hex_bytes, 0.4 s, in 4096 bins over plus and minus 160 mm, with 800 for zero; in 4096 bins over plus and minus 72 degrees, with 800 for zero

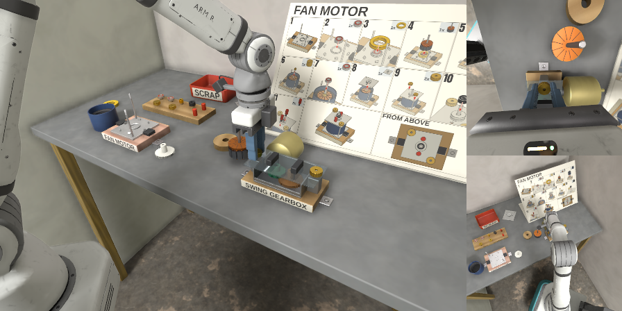R 23 384 577, 1 100 0, 52 0 86, 24. Base. Camera 461, -4 56 83, 100 8 0

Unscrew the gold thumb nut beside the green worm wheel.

800800800803803248DF7800800800
